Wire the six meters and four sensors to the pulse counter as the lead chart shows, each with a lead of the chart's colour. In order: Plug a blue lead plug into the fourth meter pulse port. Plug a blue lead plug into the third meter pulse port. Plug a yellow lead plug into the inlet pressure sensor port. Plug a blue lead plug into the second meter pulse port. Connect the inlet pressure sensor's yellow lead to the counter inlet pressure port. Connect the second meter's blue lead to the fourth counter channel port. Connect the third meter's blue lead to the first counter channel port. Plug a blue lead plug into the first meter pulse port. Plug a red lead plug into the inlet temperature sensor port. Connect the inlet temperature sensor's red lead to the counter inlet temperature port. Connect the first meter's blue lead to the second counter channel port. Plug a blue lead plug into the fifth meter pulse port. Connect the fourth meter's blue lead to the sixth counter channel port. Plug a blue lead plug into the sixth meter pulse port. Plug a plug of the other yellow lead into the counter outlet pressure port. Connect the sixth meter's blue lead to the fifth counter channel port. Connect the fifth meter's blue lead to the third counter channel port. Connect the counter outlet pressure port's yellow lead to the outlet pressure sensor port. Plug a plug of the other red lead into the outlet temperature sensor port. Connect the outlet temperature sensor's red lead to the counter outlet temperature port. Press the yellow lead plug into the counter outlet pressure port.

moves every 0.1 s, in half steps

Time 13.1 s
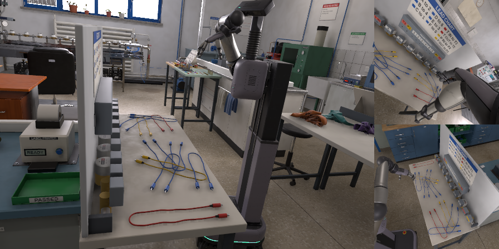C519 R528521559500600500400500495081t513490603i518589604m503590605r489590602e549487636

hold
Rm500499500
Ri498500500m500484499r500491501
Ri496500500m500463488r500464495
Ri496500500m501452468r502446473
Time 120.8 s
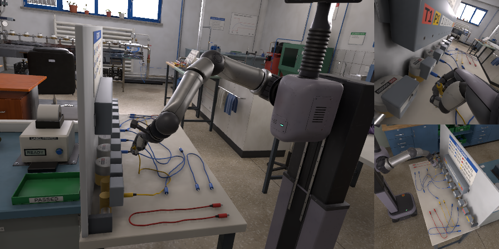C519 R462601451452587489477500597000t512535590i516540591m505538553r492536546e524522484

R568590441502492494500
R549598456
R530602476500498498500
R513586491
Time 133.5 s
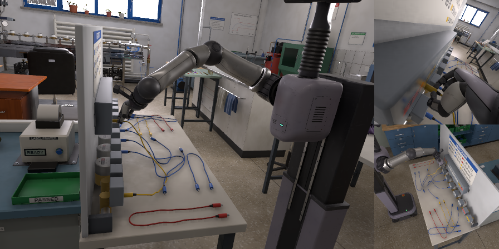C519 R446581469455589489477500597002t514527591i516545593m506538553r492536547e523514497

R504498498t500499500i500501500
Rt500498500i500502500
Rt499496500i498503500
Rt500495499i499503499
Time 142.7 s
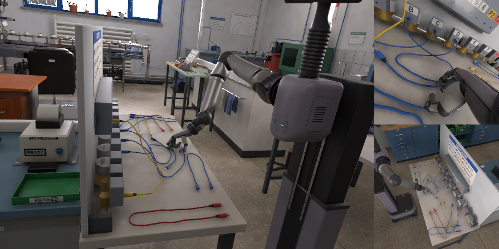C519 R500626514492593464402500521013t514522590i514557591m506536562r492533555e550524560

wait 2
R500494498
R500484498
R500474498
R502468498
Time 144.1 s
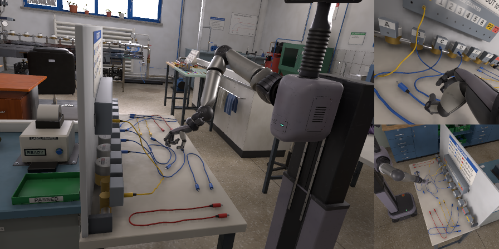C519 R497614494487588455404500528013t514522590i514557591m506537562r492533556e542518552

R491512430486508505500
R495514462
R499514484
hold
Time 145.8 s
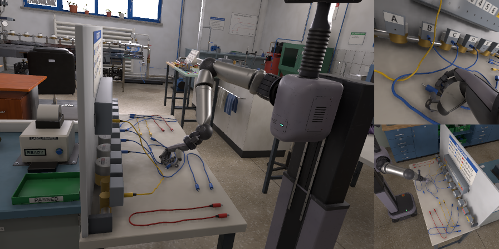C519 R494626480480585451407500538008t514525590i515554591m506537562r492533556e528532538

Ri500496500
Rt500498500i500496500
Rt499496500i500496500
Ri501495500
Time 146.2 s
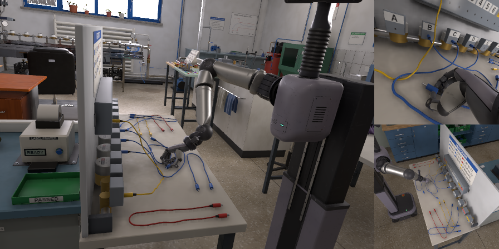C519 R494627479480585451407500538005t515526590i515550591m506537562r492533556e527532538

hold
R500496498t500499500i500495500
R500490498i500496500
R502478498i500498500
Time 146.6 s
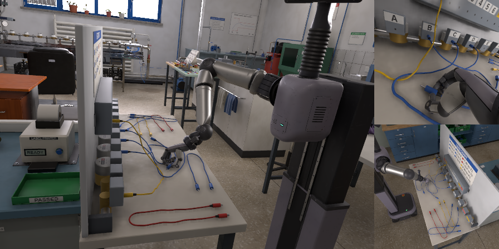C519 R494626479480585451407500538006t514522590i516544592m506537562r492533555e528532538

R502464498t501507498i501495496m500500499r500500499
R502454498t501513495i502490492m500500497r500500498
R502448498t502518492i503486489r500500497e519466519
R502454498m500500497e519472519
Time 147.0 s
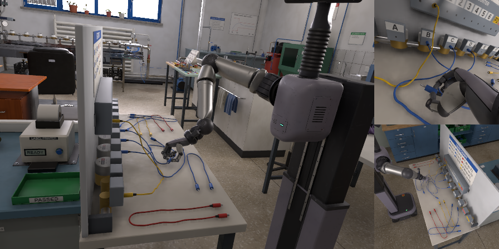C519 R494619479480585451407500538003t515525590i516545592m506537560r492534554e530527541

R502464498t502515493m500500497r500500498
R500478500t501509496i502489493r500500498
Rt501507497i502491495m500500497r500500498
Rr500500498
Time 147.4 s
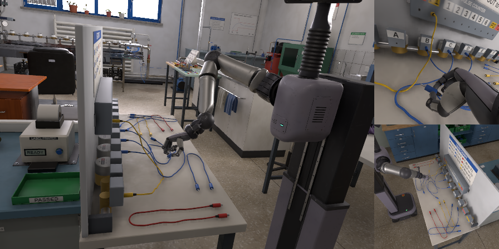C519 R494614479480585451407500538003t515526591i516545592m506537557r492534552e532524543

Ri502491494m500500497r500500498
Rr500500498
R504500498t500509496i502489493m500500498r500501498
R512500501t501511494i503487491m500501498
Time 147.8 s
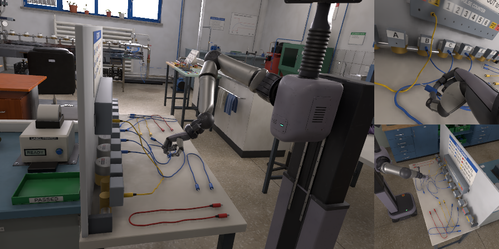C519 R494614480480585451407500538003t515526591i516545592m506537554r492534549e532524543

R525498506500502500500r500501499
R533492516500510500500t501512494r500501499
R532484526502520498500
R499470536502530498500r500501499
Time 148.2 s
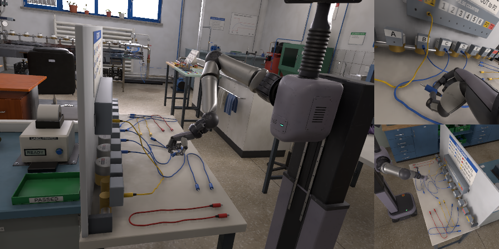C519 R499613482478585452410500543003t515526591i516545592m506538553r492535548e534524545

R455458545504538498500
R421448550504542498500
R407444551504544498500
R401442551504544498500t501513493i503486489e505464486
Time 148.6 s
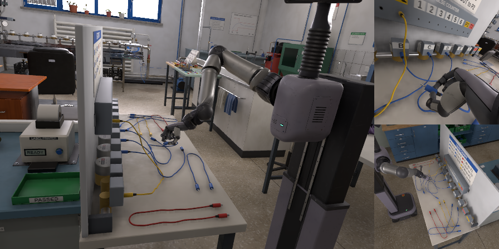C519 R487605491468586461423501564003t515526591i516545592m506538553r492536547e537517545

R401440553504544498500t501514493i503485489e501468482
R401440553504544496500t502516491i504483486e496472476
R401440553504544496500t502517490i504482485
R401440553504544496500t501515492i503484487r500501500
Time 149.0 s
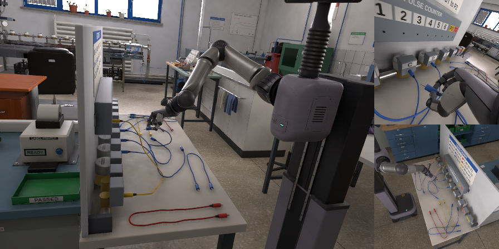C519 R469595502461588472443501582003t515526591i516545592m506538553r492536547e536512542

R401440551504544498500t501510495i503487491r500501499
R403442551502544498500t500509496i502488492
R407444549502542496500
R420454538502540496500t501512494i503486490
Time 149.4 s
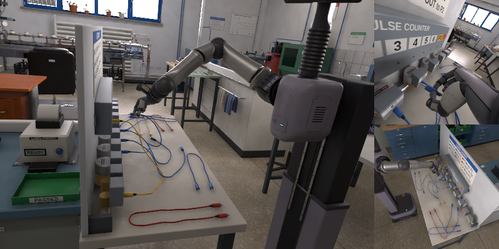C519 R451585512457589484467501594003t514526591i516545592m506538553r492537546e532511533

R438466524502536496500t501514493i503484488r500500501
R461482509502526498500t502516491i504483486
R478490500t502518489i504481484
R490496497t502520488i505480482
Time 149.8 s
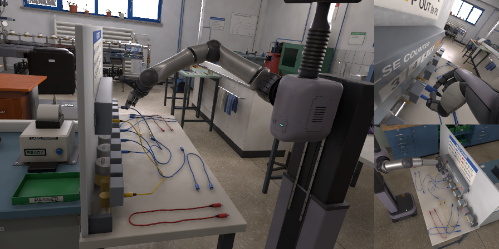C519 R442581515458590493484501599003t515526591i516545592m506538553r492537547e527513526

hold
R500498500500500502500t501516491i504482486r500500499
Rt501511494i503486490m500501499
Rt501509495i503488491
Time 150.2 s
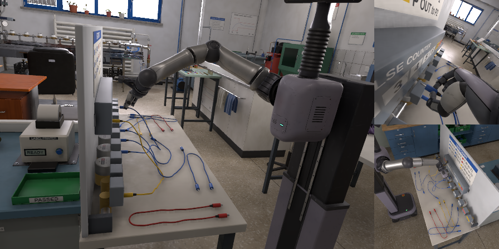C519 R441581515457590493484500599003t514526591i516545593m506538553r492537546e527514525

R502496498
hold
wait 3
R504496498
hold
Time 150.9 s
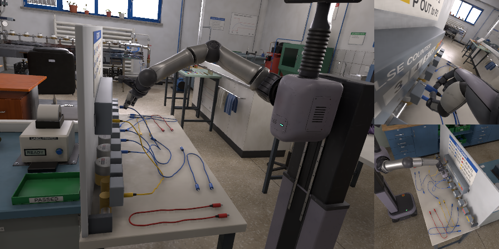C519 R441581515457590493484500599003t515526591i516545592m506539552r492537546e527514525

hold
hold
R496496496502496498500
R487496493502492494500
R483496491502492494500
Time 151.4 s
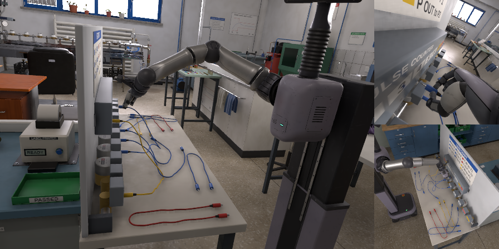C519 R440581515458591493482500598003t515526591i516545592m506539552r492537546e527514524

R483496491
R483496493500498500500
R484496495
R490498495
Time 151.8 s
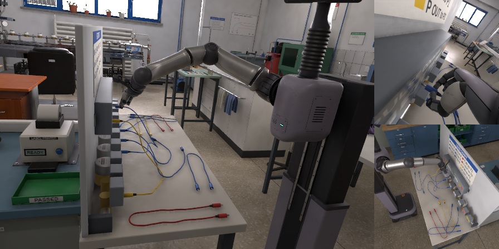C519 R436581514460591492480500598003t514526591i516545592m506539552r492537546e525516522

hold
Rt501511494i504486489m500499501r500500501
Rt501513493i504484487
Rt501516491i504482485
Rt502520488i505479481
R496498494t503522486i506477478
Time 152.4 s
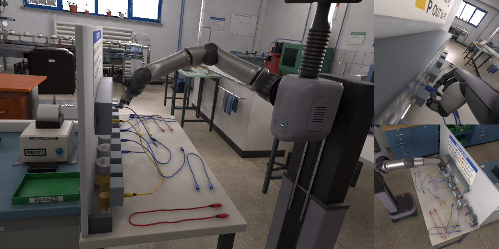C519 R436580514460591492480500598003t514526591i516545592m506538553r492537547e525516521

R491498493t503523486
R487498491
R485498489
R483498489
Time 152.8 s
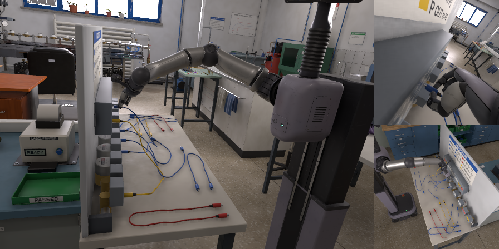C519 R435581513460591492480500598002t514526591i516545593m506538553r492537547e524517520

R481498489
R481498489
R481498489
hold
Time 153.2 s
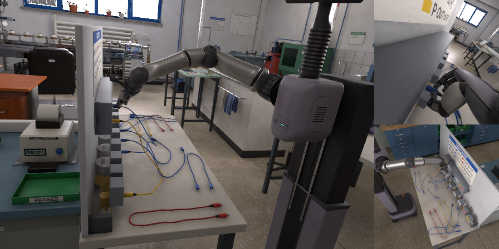C519 R433580513460591492480500598002t513527590i516545593m506538553r492537547e523519518

hold
R498498494
R504498498
R508498499
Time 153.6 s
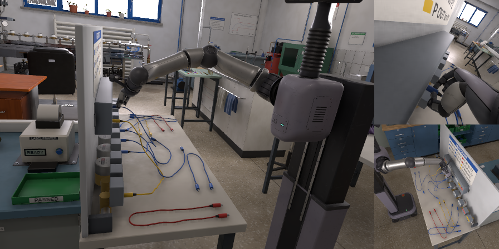C519 R433580513460591492480500598002t513527591i516545593m506538553r492537547e523518519

R510498501
R510498501
hold
hold
hold
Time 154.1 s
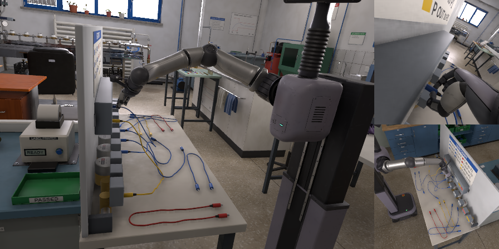C519 R434581513460591491480500598002t514527591i516545593m506538553r492537547e524517520

R506496500t501512494i503486490
R504496500t500501500i500499500
Rt500498500i500501500
R504494500t500497500i500503500
R504490500t500496499i500504499
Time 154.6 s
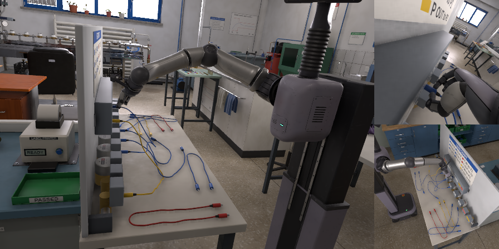C519 R434580513460591492480500598006t515524591i516547593m506538553r492537547e524517520

R506480500t500493499i499511499m500499502r500499502
R516460501500506500500t499495500m500499506r500499504
R526444502500514502500t499500500i499507499m500499507r500499504
R540442503500526502500t500503500r500499505
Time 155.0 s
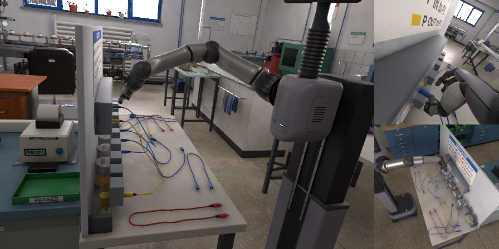C519 R437573514459591494485500599015t514520591i515557592m506536559r492536551e526514521

R552454502500534504500m499500504r500499504
R564484499500540504500r500499504
R574514499500544504500m500500502r500499502
R582540498500544502500
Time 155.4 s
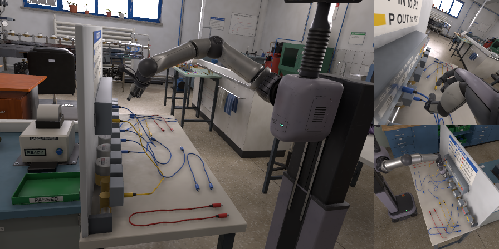C519 R448572514456590504510500600012t514522590i514557592m505536562r492534555e528509522

R586550498502544502500
R588556498502544502500
R588556496502544504500
R588558496502544504500
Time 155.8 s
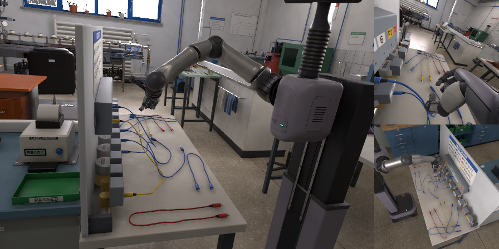C519 R463582514457589517536500593012t514522590i514557592m506536562r492534555e528509522

R588558498502544502500
R586556498502544502500
R586556498502544502500
R586556496502544502500
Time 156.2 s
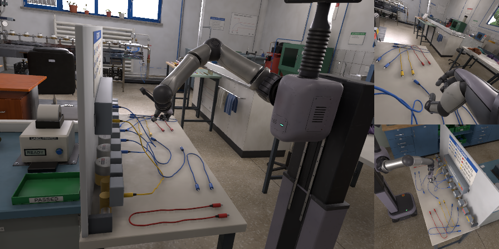C519 R479592515462588529560500580012t514522590i514557592m506536562r492534555e527511522

R586556496502544502500
R586556498502544502500
R586556498502544502500
R586556498502544502500
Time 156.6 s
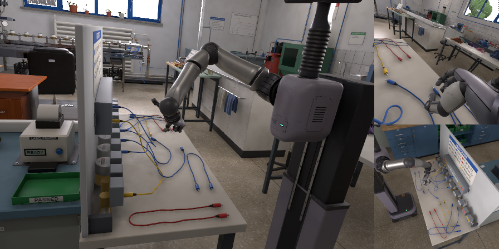C519 R494603515470587540579500561012t514522590i514557592m506536562r492534555e525516522

R584556496502544502500
R574550497504544502500
R562546498504544502500
R544542499504542502500
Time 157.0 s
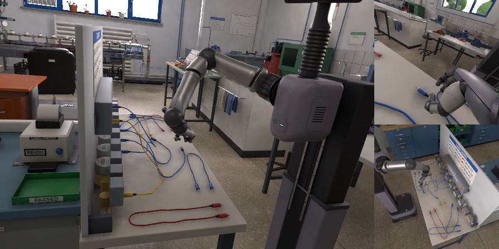C519 R507612515481585549593500537012t514522590i514557592m506536562r492534555e523521522

R528536498502536500500
R514526497500524500500
R506516498500512500500
hold
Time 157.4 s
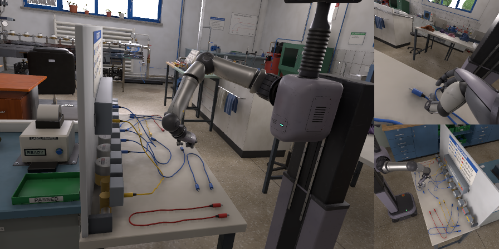C519 R510616515488585551597500524012t514522590i514557592m506536562r492534555e522526522

R502502498
hold
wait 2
R499506510500494500500
R496516522500490500500
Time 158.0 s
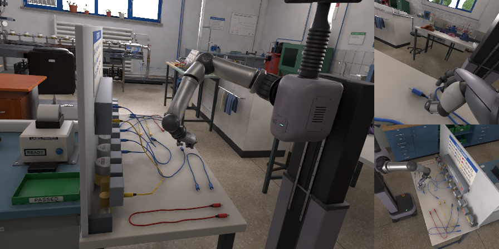C519 R510617515487585551597500525012t514522590i514557592m506536562r492534555e522526522

R494528532500486500500
R492534535500488500500
R494534528500492500500
R493530521t500504500i500496500
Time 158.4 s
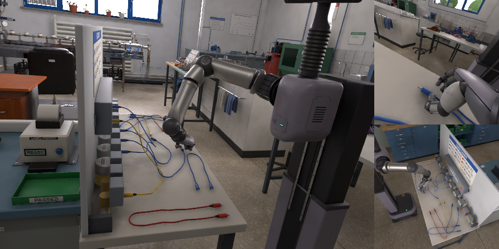C519 R508622520484585550595499531012t514522590i514557592m506536562r492534555e522529523

R497524512500498502500i500495500
R500516506t500504500
R502508500t500503500i500495500
R502504498i501495500
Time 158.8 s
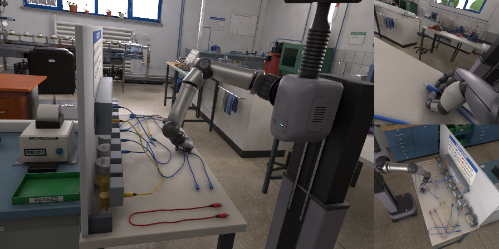C519 R508626523483585550595500532006t514526591i515553592m506536562r492534555e521531523

Ri501495500
Rt500498500
Rt501504498i501494497m500500499
Rt501512494i502488493m500500498r500500498
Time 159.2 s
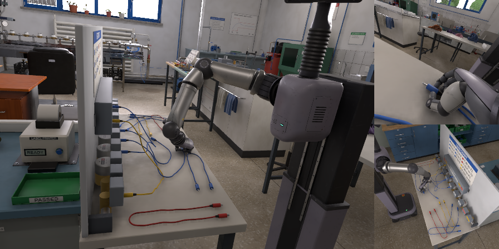C519 R508627523483585550595500532004t515526591i516548592m506536562r492534555e521531523

R502494498t502518490i503485489m500500497
R502486498t502517491i503485490r500500497
R502474500m500500497
R502464500r500500498
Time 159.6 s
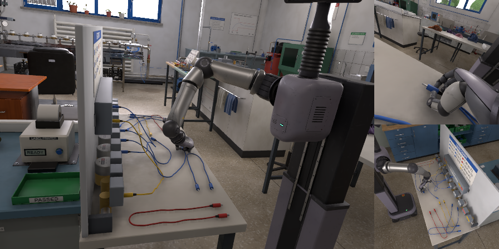C519 R507625523483585550595500532002t514528590i516547591m506536559r492534552e522530524

R502454500m500500497r500500498
R502450498r500500498
R502454498
R502464498m500500498r500500498
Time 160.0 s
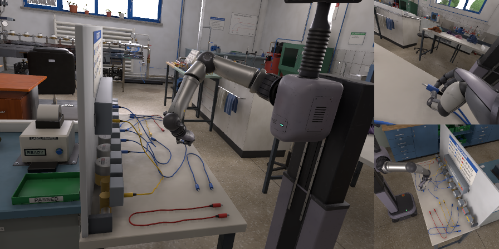C519 R508617523483585550595500532001t514528590i515547591m506536556r492534550e523524526

R502478500
hold
Rm500501498r500501498
hold
hold
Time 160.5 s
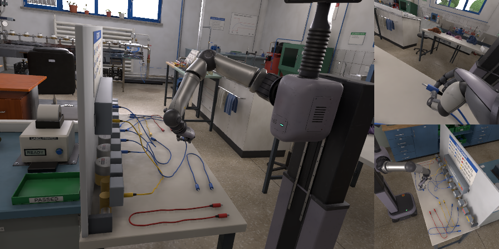C519 R508614523483585550595500532002t514528590i515547591m506537553r492535547e524523527

hold
R498496496500492500500r500501500
R493492492500484498500
R483482485498472498500
R470474476498464500500
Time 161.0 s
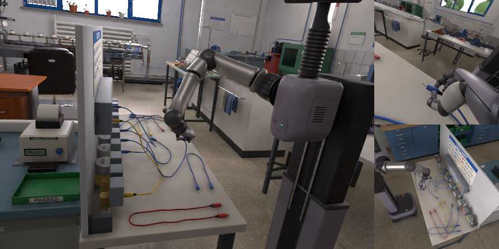C519 R506613522479585548592499540002t514528590i515547591m506537553r492536547e524522526

R455462465498460500500
R441454456498458500500
R432448451498456498500
R430446451498456498500
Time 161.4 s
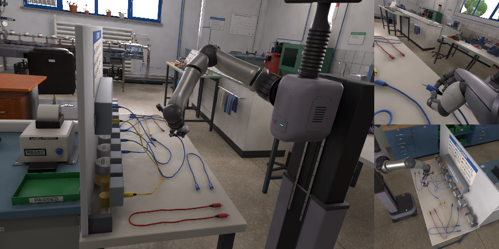C519 R496606515468586540578500562002t514528590i515547591m506537553r492536547e524517521

R430446451500456500500
R432446451500456500500
R430446449500456500500
R430446449498456498500
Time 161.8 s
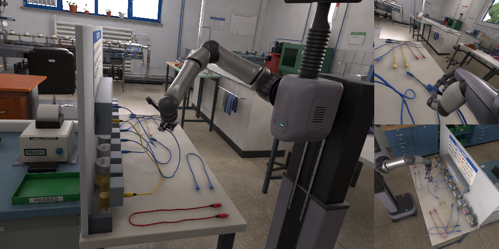C519 R484598507461587531561500579002t514528590i515547591m506537553r492536547e525513515

R430446449498456498500
R430444451498456498500
R430444451500456500500
R430446451500456500500
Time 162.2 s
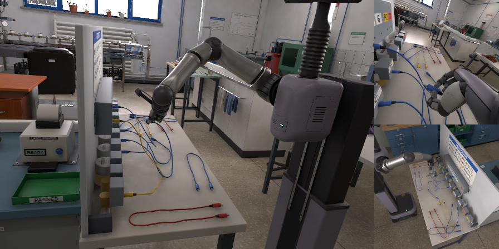C519 R471588498455588518538500593002t514528590i515547591m506537553r492536547e525510511

R430446451500456500500
R430448451500456498500
R437456456500456498500
R445470464500456500500
